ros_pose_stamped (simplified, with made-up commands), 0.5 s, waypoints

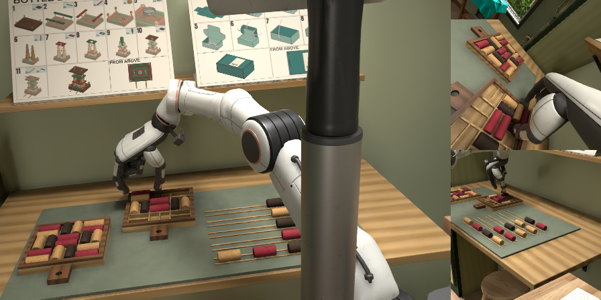R 791 284 79, 23 -4 -97, 16 99 0, 42, tips 21 23 177, 21 111 178, 9 63 96, -14 59 85, -31 57 77. Base. Camera -401 340 629, 90 -23 -36, -27 -96 -6
pose: {position: {x: 0.7908, y: 0.2844, z: 0.0793}, orientation: {x: 0.079, y: 0.990, z: -0.009, w: 0.119}}
gripper: {position: 0.0422}
thumb: {thumb_x: 0.0208, thumb_y: 0.0233, thumb_z: 0.1767}
index: {index_x: 0.0212, index_y: 0.1109, index_z: 0.1781}
middle: {middle_x: 0.0091, middle_y: 0.0627, middle_z: 0.0963}
ring: {ring_x: -0.0140, ring_y: 0.0589, ring_z: 0.0854}
little: {little_x: -0.0311, little_y: 0.0568, little_z: 0.0770}
base: {forward: 0.0000, left: 0.0000, turn_left: 0.000}

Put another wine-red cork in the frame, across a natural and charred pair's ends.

pose: {position: {x: 0.6963, y: 0.2152, z: 0.0833}, orientation: {x: 0.079, y: 0.990, z: -0.011, w: 0.115}}
gripper: {position: 0.0408}
thumb: {thumb_x: 0.0210, thumb_y: 0.0229, thumb_z: 0.1767}
index: {index_x: 0.0212, index_y: 0.1089, index_z: 0.1781}
middle: {middle_x: 0.0092, middle_y: 0.0614, middle_z: 0.1046}
ring: {ring_x: -0.0140, ring_y: 0.0577, ring_z: 0.0928}
little: {little_x: -0.0301, little_y: 0.0558, little_z: 0.0810}
base: {forward: -0.0001, left: 0.0001, turn_left: 0.000}
